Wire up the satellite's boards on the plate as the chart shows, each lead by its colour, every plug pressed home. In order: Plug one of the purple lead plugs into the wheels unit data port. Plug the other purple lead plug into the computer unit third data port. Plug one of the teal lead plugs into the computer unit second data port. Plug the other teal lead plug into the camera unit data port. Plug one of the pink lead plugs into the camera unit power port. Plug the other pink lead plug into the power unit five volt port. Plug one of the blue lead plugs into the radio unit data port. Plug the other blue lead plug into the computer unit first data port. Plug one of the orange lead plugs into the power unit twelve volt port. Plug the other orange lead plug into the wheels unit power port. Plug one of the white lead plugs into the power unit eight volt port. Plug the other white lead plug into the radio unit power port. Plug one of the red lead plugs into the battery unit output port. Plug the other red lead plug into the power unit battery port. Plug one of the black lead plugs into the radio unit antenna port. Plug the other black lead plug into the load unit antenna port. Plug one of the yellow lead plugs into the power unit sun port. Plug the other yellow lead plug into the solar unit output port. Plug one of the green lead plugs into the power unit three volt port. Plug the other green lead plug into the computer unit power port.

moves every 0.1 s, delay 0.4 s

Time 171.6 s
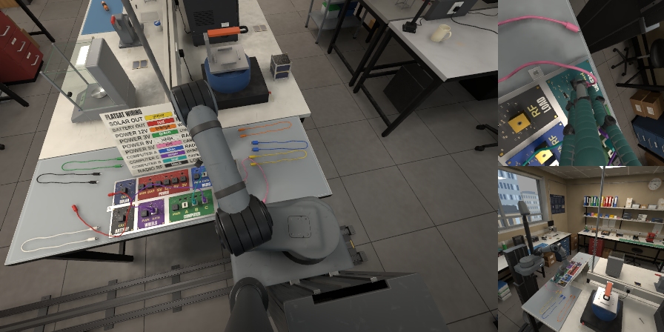C562 R486696324533584456548445431028e474583332

R498490503
R495486507
R491484512
R489481517
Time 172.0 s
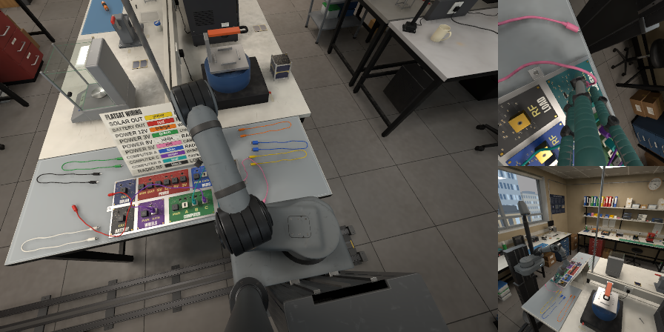C562 R486696324533584456548445431033e474582332

R489476517
R493467512
R497458508500498501500
R499449511501494501500e507470483
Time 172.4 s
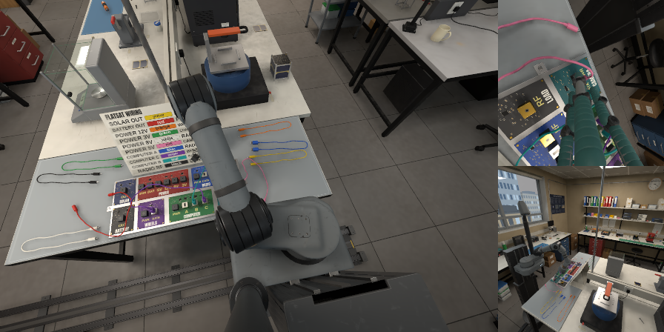C562 R483689328533584456548445431033e474579332

R500448516502488502500e506471481
R502463522503481503500e503479483
R506479525504476505500
R508487524505474506500
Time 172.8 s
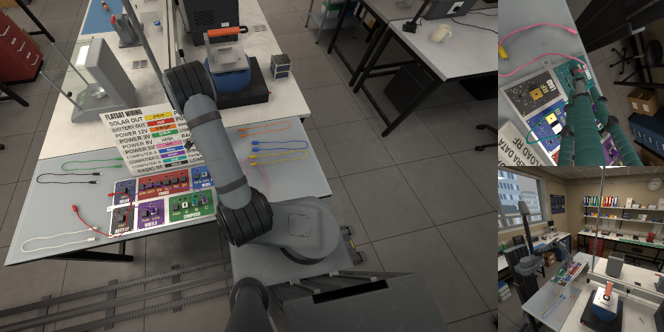C562 R481673333532584457550446432033e475570330

R510489522505474508500
R510489520504475509500
R510490519504475509500
R509492518503475510500
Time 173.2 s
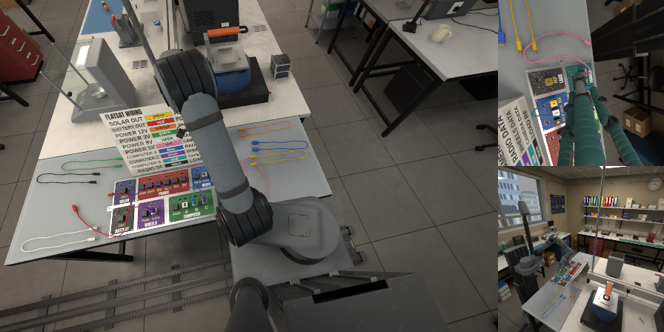C562 R482659342537589473572455447033e478560322

R509493517502475510500
R510494516501476511500
R511495514500476512500
R511497513499476512500
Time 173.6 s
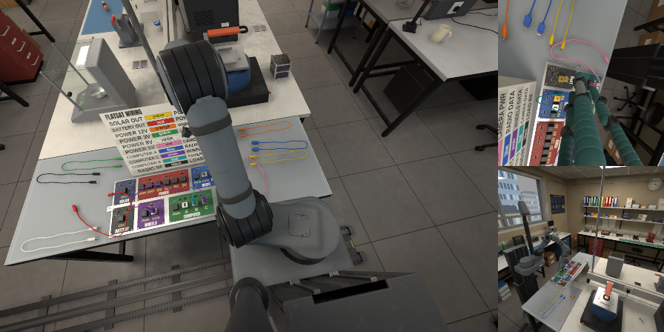C562 R486655350532594490590467472033e483552315

R511499512498475512500
R511501510496476512500
R511502509495476512500
R511503508494476512500
